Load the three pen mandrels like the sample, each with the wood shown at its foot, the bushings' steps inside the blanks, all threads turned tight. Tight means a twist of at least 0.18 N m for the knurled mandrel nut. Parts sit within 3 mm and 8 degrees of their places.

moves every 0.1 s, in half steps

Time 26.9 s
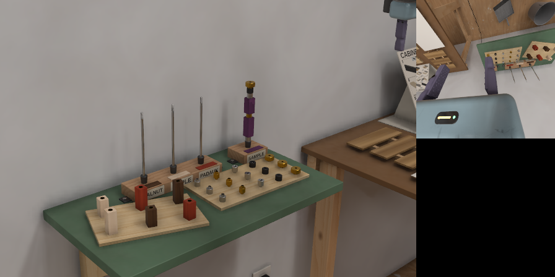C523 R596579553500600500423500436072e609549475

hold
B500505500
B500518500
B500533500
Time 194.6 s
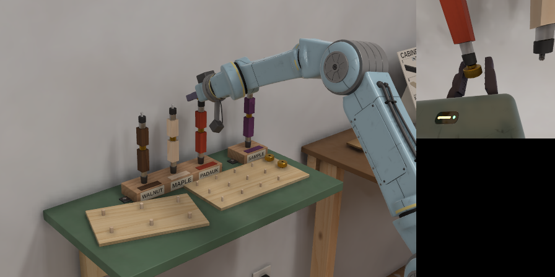C523 R491628619444546569423501436030e567579523

R523496501
R488508540
R463512558
R463512539
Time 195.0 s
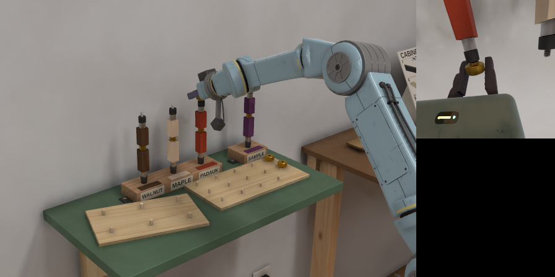C523 R488628623443546568423501436029e566584527

R480508502
R510492461
R538488444
R532488455
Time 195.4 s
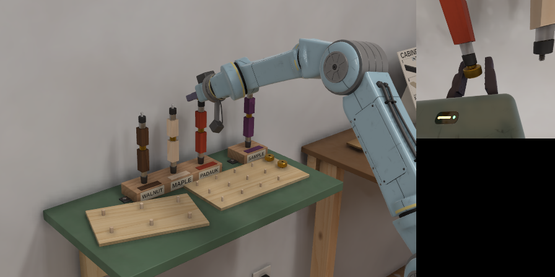C523 R491628619444546569423501436030e567579522

R509494481
hold
hold
hold
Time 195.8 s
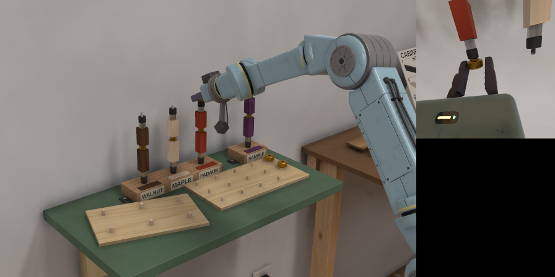C523 R492627617444546569423501436030e568577521

R505500506
R510502518
R488506540
R462512556
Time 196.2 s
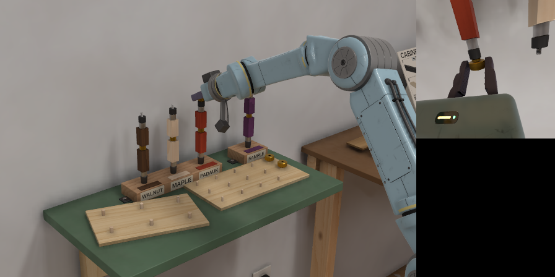C523 R491628620443546568423501436029e568580524

R460512539
R480506502
R512492460
R540488445
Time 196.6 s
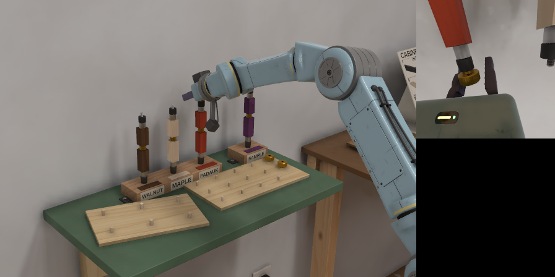C523 R488629622444546569423501436031e565583525

R543488464
R523496501
R488510540
R463512558
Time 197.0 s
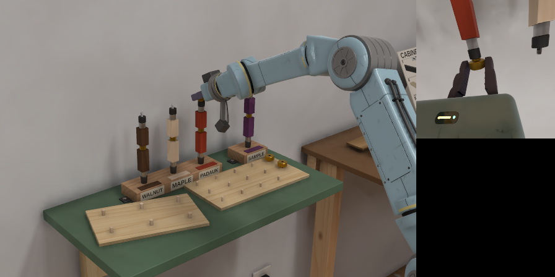C523 R491627620443546568423501436029e568580524

R463512539
R480506502
R510494464
R538490447
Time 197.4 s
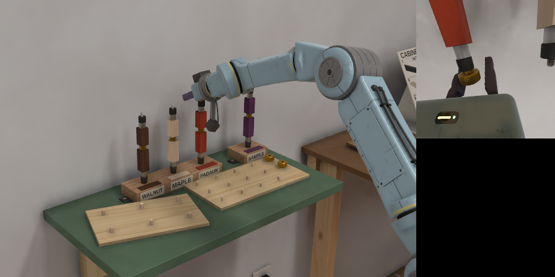C523 R488629622444546569423501436031e565583525

R542490462
R524496500
R490508539
R463510558
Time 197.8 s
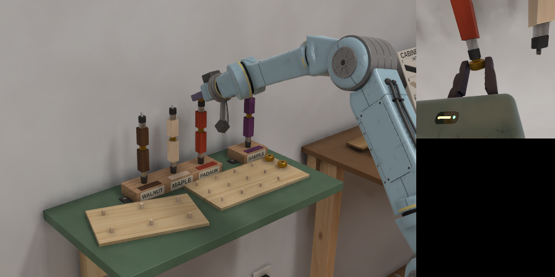C523 R491628620443546568423501436029e568580524

R461512540
R476506506
R510494464
R538488444500498500500
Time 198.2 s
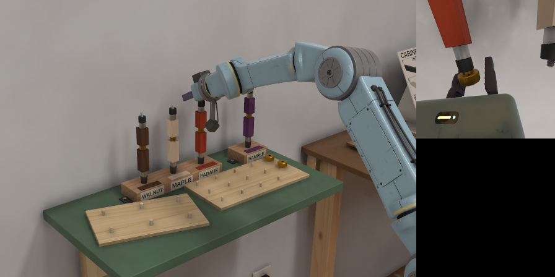C523 R488629622444546569423501436030e565583525

R535490458500490500500
R516496485499482499500
R507500502499476499500
R506496500500472500500
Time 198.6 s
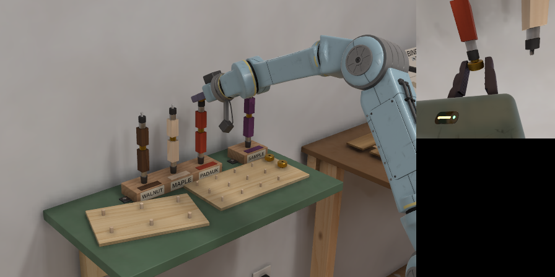C523 R492628617436547561431501427029e578581529

R506494500501468501500
R504496499501478501500
hold
R500498500500498500500
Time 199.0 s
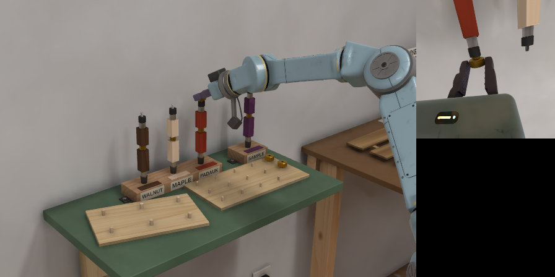C523 R493627617428546551443502418029e589589537

R499502501499500501487
R501502501
R501500501500500500500
hold
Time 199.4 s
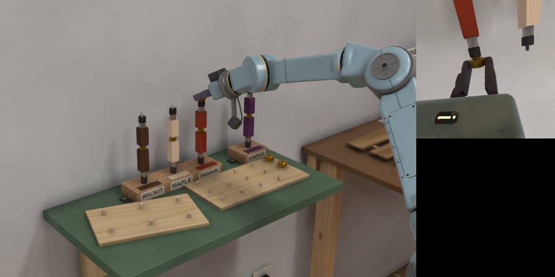C523 R493627617427546551443501418025e590589537

R500500500
R499502501500512500500
R497504503499526499500
R497504503499532499500
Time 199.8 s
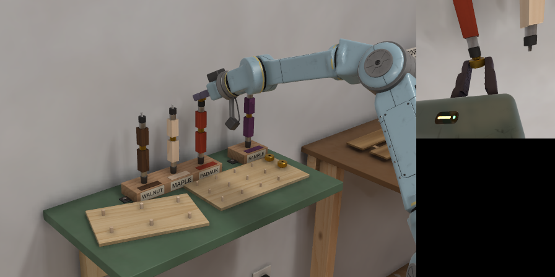C523 R493627617432546557436501423025e584585533

R500504503500530500500
R500504503500528500500
R500504503499526499500
R500504503497526500500
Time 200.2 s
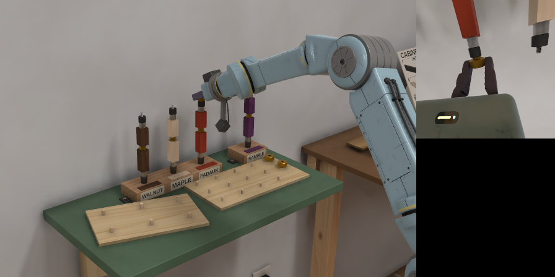C523 R493627618446546570421502438024e567578521

R500504503499528501500
R500504503500530500500
R501504504499532499500
R501504504499534499500
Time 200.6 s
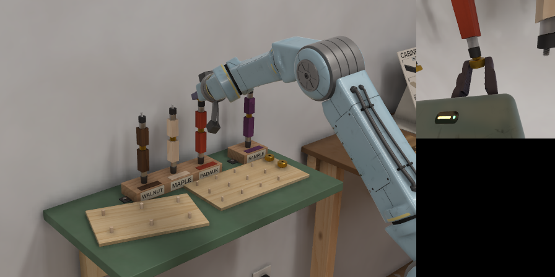C523 R493627619461546579411501455025e550578510

R501502504500538500500e413530454
R501502504500538500500
R503502506499540501500
R503502506500540500500e429554475
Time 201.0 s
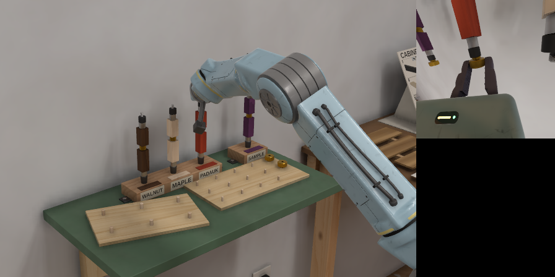C523 R493627620483547587402501481025e533585502

R503500506501538501500
R501500504501528501500
hold
R500500500500502500500
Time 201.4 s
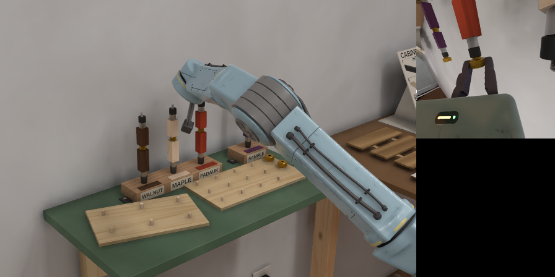C523 R493627620500546589400500500024e525594500

hold
hold
R500500500500510500500
R501500501500526500500
R501500501500524500500
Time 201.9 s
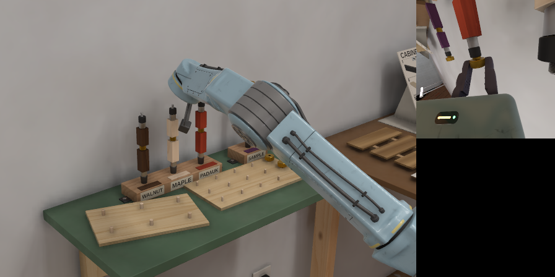C523 R493627620508546588400500509024e522597501

R500500500500512500500
hold
R500500497500504500500
hold
R500500497500504500511
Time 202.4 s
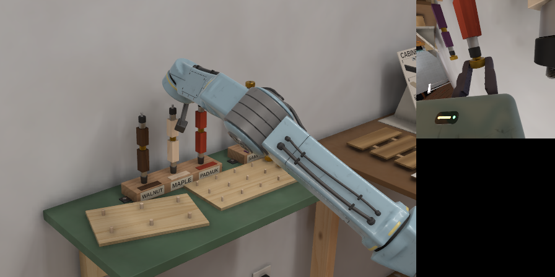C523 R493627621512546588401500513024e521599501

R499500499500502500500
R500500500500500500500
R499498499500498500500
R497496494
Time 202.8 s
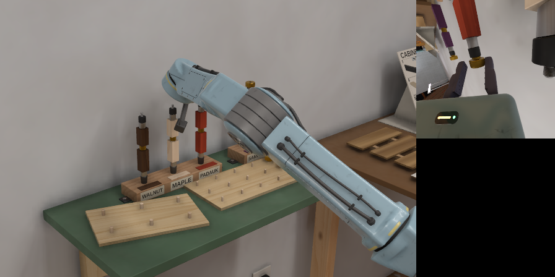C523 R493627620512546588401500513035e521599501

R493492477
R494490457500500500503
R507498454492494500500
R528516469480486502500
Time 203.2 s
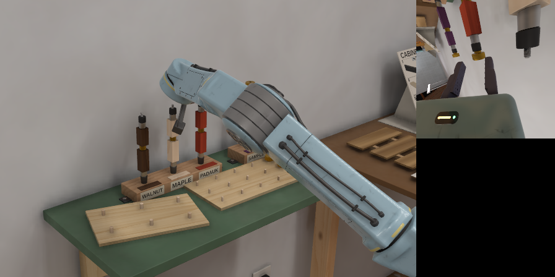C523 R492626613510548587401501511038e521594494

R546530491473482503500
R551534503472480501500
R552536510470478500500
R552534513472478499500
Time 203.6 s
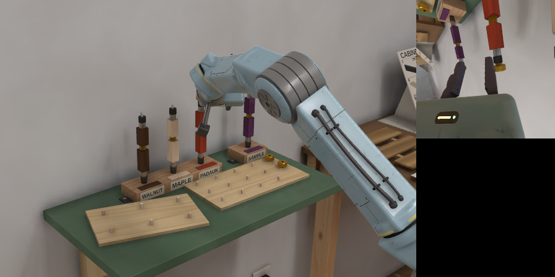C523 R503633612497565576400500496038e536582501

R556538514473476497500
R566544516475472496500
R571546519480470496500
R576552518487468498500
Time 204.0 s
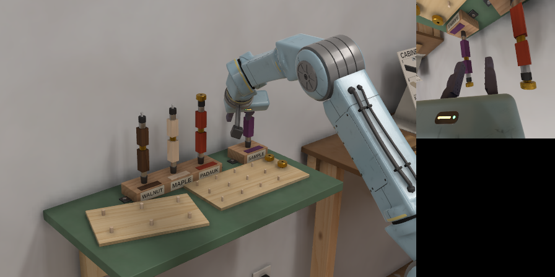C523 R517642616486578561403501476038e555577513

R577552520493466498500
R584556521499464499500e594504550
R581556521503464503500e590510546
R578554518506466503500e601516546
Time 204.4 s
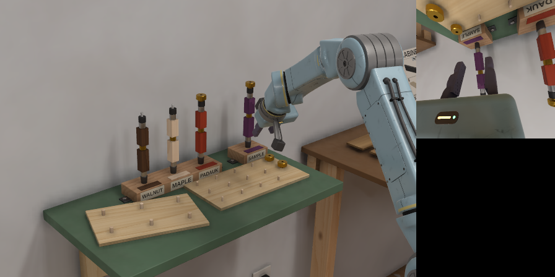C523 R534654620471579554413500451038e575578524

R573546518507470505500e604520544
R552532513507478505500
R531520507506486503500
R517512504
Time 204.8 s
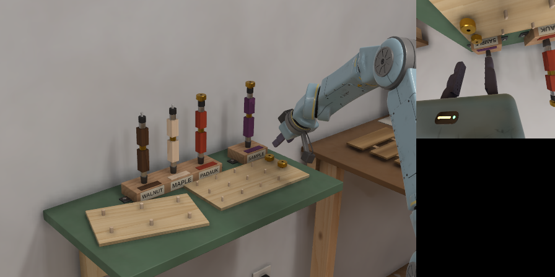C523 R546662623459575552422501437038e593582532

R507506502501496501500
hold
R503500500500500500500
hold
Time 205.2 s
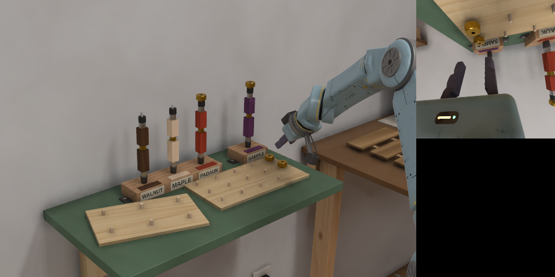C523 R547662623458575551423501436038e596583532

hold
R500516500
R499532499
R500546500
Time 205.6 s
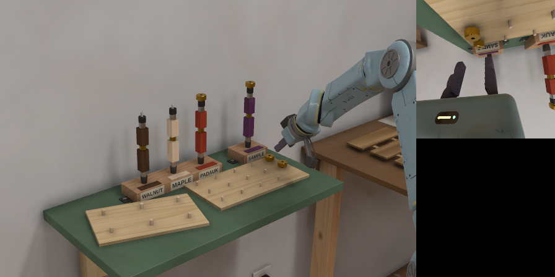C523 R547666623458575551423501436038e596584534

R500550500
R500546500
R501532501
R503518500
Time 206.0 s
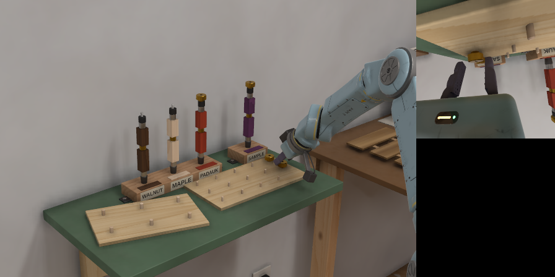C523 R547675623458575551423501436038e597589538

R503508503
R501502501
hold
R500500500500500500478
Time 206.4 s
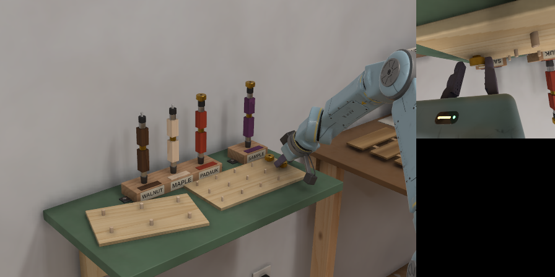C523 R548676624458575551423501436038e598590538

R500500500
hold
hold
hold
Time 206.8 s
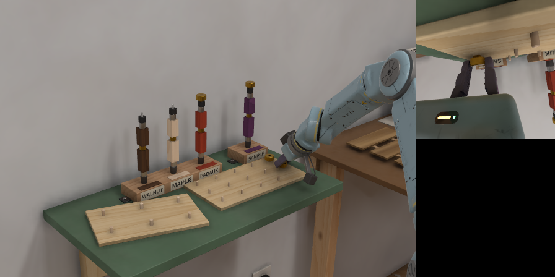C523 R548676624458575551423501436025e598590538

hold
R500498500
R500486500
R497470500
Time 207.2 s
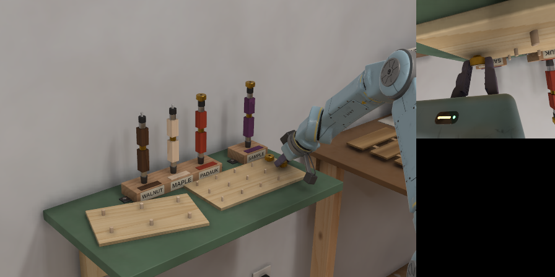C523 R548675624458575551423501436025e598590538

R492444497500498500500
R481426491499496499500
R457424479500492500500
R431434468500488500500
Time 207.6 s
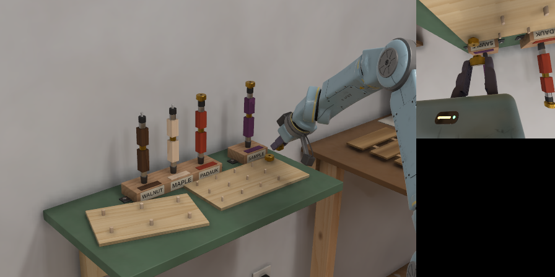C523 R543661621457575550425501434025e594582532

R420442465500488500500
R418444463500486500500
R418444463500486500500
R418446463500486500500
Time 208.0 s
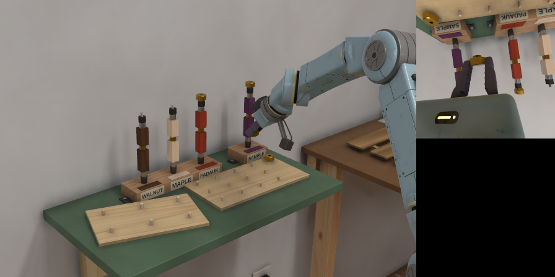C523 R525648613452575545432501426025e584576525

R416446460500486500500
R417446462500486500500
R414442462500486500500
R418446463500486500500
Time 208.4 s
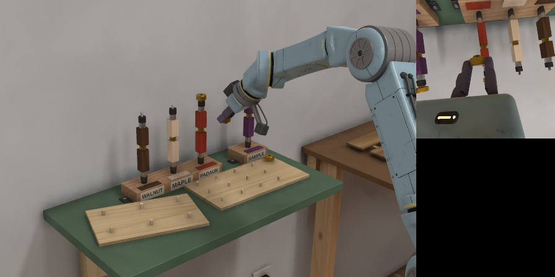C523 R506636605448575540441501420025e575574520

R417444462500484500500
R417444465500486500500
R413452479500488500500
R412462496501488501500
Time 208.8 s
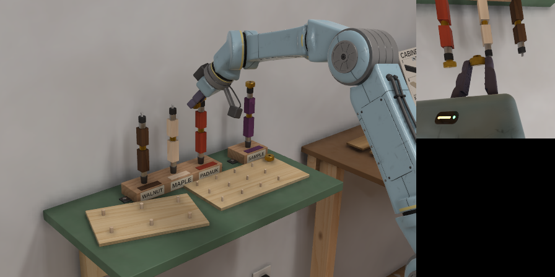C523 R488624598444575534449501414025e566575517

R431484513
R458498525
R479502522500498500500
R489502512
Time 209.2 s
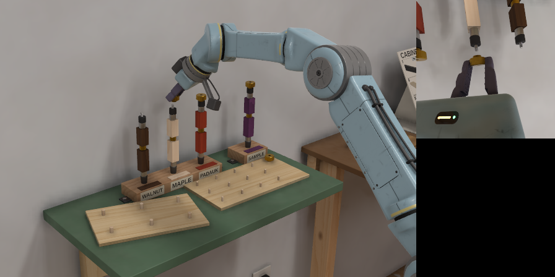C523 R477623602443575532453501412025e558583522

hold
hold
hold
hold
R500504500
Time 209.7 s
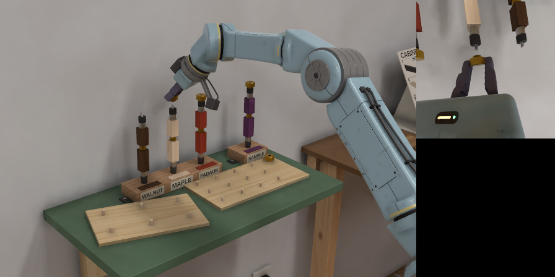C523 R477623602442575532453501412025e557584522

R500508500
R500510500
R501512499
R500512497
